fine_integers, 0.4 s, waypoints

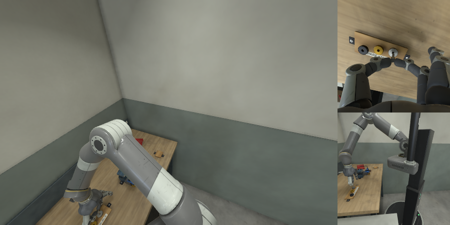R 424 382 69, -3 2 -100, 83 -56 -3, 6, tips 0 -18 158, 30 97 176, 0 11 161, -30 95 176. Base. Camera 18 115 937, 73 -39 -56, -47 -88 0
42375,38237,6918,-27501,-14521,205,577,0,-1797,15841,3034,9717,17572,0,1110,16075,-3035,9534,17598,0,0,0

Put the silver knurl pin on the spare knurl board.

42375,38237,6118,-27469,-14526,203,0,0,-970,15273,3034,9681,17590,0,-368,15173,-3034,9504,17611,4,0,-5
